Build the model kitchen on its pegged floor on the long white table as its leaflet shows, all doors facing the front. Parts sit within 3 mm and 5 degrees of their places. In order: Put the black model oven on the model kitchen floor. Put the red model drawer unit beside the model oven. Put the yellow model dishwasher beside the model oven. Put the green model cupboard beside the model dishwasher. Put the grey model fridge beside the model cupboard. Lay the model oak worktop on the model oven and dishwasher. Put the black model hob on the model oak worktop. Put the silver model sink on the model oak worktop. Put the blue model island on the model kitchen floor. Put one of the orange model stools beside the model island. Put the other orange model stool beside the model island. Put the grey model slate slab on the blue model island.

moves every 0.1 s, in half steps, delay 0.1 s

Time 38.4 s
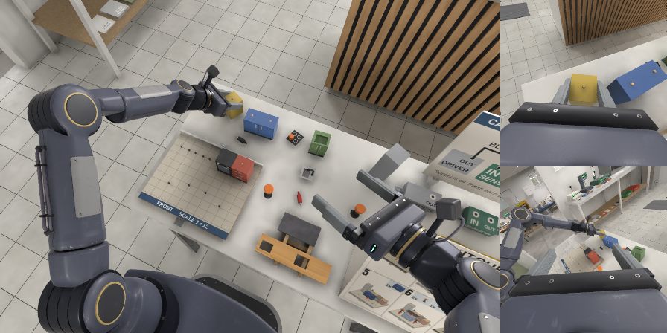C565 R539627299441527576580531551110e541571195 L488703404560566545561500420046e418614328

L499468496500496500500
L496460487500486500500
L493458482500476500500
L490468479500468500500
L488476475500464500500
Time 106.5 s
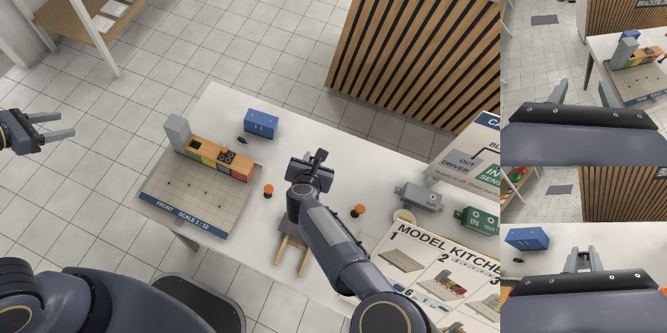C565 R543686346527556578595500468019e546609240 L383666357558557557570500429059e379572283

R429432515500464500500
R422452514500460500500
R422472514500460500500
R421484515501460501500
R420492514501460501500
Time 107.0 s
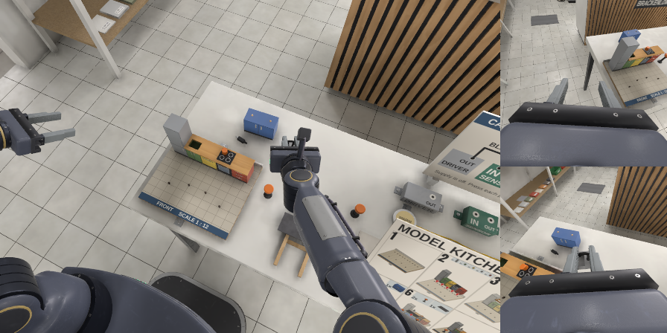C565 R524673350499556583600500501019e536596237 L383666357558557557570500429059e379572283

R422498511500460500500
R422498511500460500500
R424498512500460500500
R422500511500460500500
R424500509500462500500
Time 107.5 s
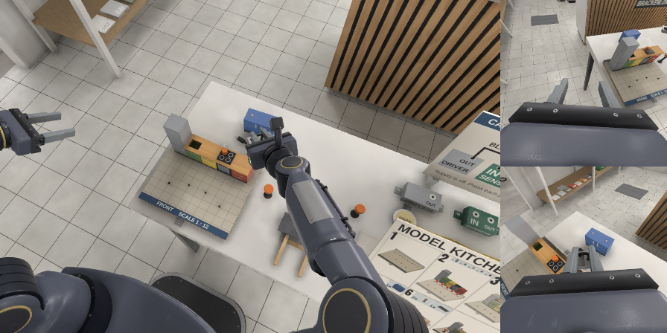C565 R503672354469556577593500537019e533596244 L383666357558557557570500429059e379572283

R422498508500462500500
R422498508500460500500
R422500508500460500500
R425502508501462501500e489528545
R425504508501460501500e486532548
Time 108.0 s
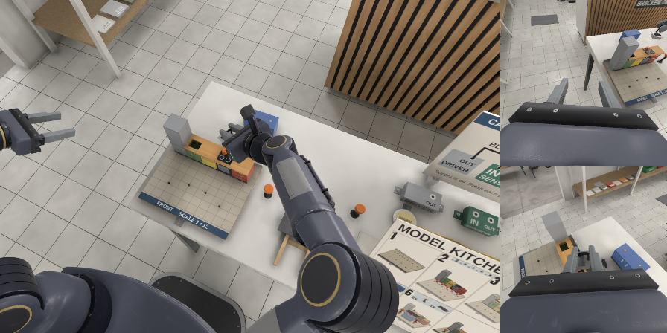C565 R482673357444556561573500568019e528598254 L383666357558557557570500429059e379572283

R422508508500460500500e481534554
R425516508500464500500e477538555
R431526508500468500500
R446534506500476500500
R463538506501486501500
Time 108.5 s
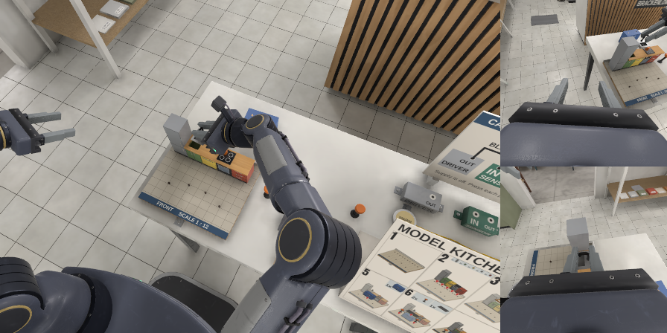C565 R463678360427556539547500588019e523608267 L383666357558557557570500429059e379572283

R479536505
R492526503
R497514500
hold
hold
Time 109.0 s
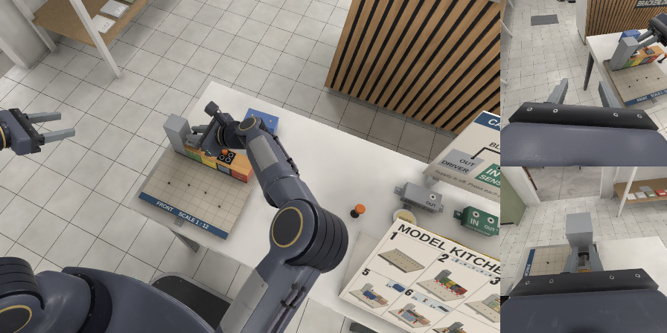C565 R459685361425556536544500590019e521614273 L383666357558557557570500428059e379572283

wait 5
R500500497
R500502500
R501504501
hold
R500504497
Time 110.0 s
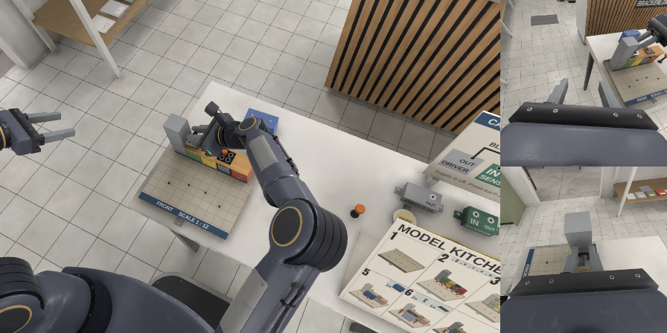C565 R459686361425556536544500590019e521615274 L383666357558557557570500428059e379572283

R500508497
R500510497
R501510499
R501508499
R501508499
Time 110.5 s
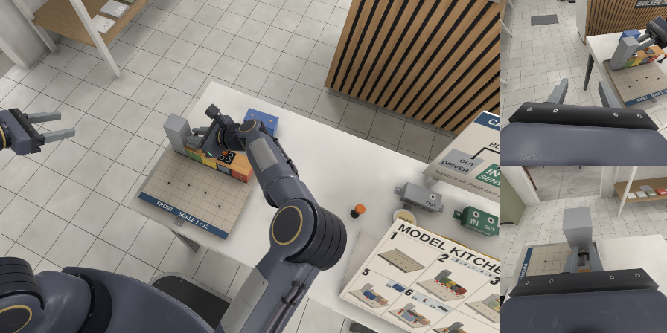C565 R459688361425556536544500590019e522617274 L383666357558557557570500428059e379572283

R500506497
hold
hold
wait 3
R500500497499500499540
R500500497499500499540
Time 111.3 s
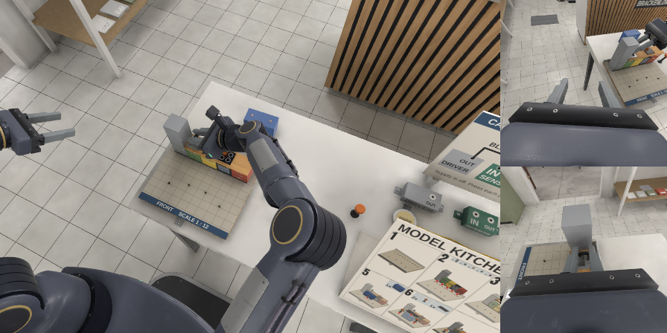C565 R459689361425556536544500590019e522617275 L383666357558557557570500428059e379572283

R500500497500500500540
R500500497500500500540
R500500497499500501540
R500498500500500500540
R501498499500500500540
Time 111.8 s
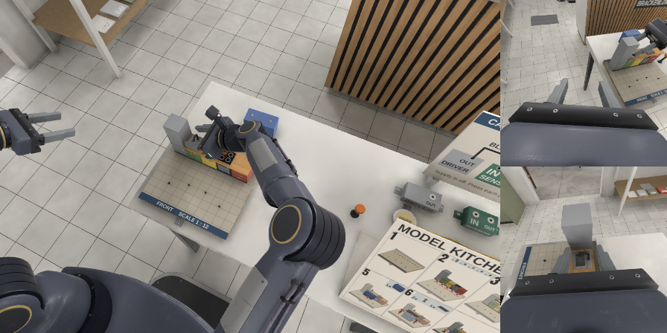C565 R459690361425556536544501590055e521617275 L383666357558557557570500428059e379572283

R500498497500500500540
R500498497501500501538
hold
hold
hold
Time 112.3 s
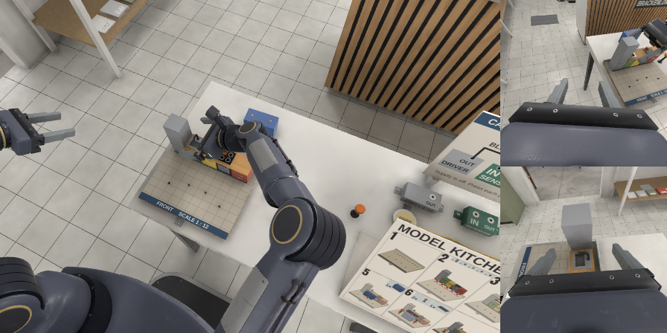C565 R459690361425556536544500590110e522618275 L383666357558557557570500428059e379572283

R503496497
R507486496
R514474491
R527458490500504500500
R537450491500510500500
R542458502500522500500
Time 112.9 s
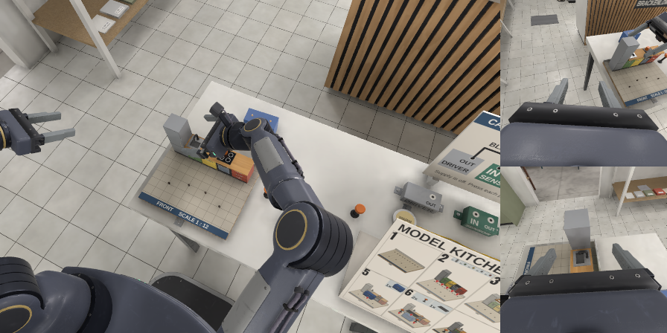C565 R463683360426556538546500589110e523614272 L383666357559557557570500428059e379572283

R543472514500532500500
R544480521500538500500
R541486521500540500500
R540490519500538500500
R540492519500538500500
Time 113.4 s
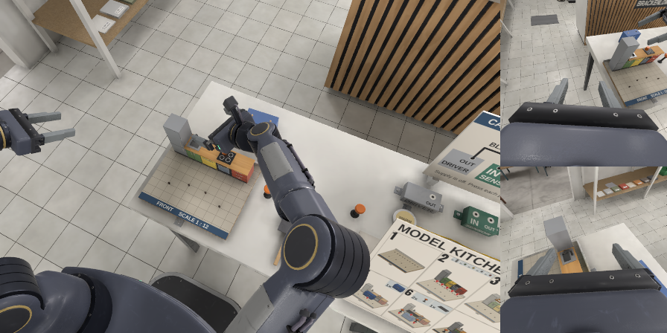C565 R474677365441556558571501571110e524605265 L383666357558557557570500428059e379572283

R538492521500538500500
R538494521501538499500
R538494521501538499500
R540494519500540500500
R538496518500540500500
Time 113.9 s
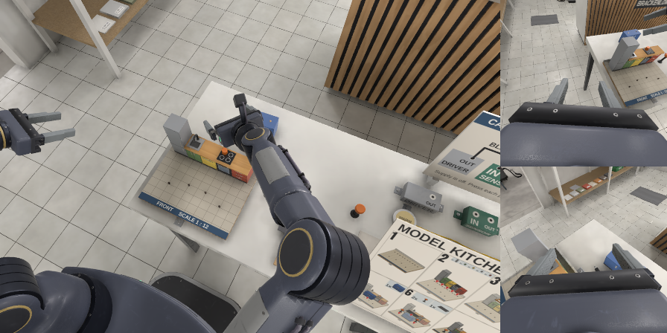C565 R485676371465556575591500542110e523601262 L383666357558557557570500428059e379572283

R538500518500538500500
R538504518500538500500
R538506518500538500500
R540510516501538499500
R540514516501540499500e455498526
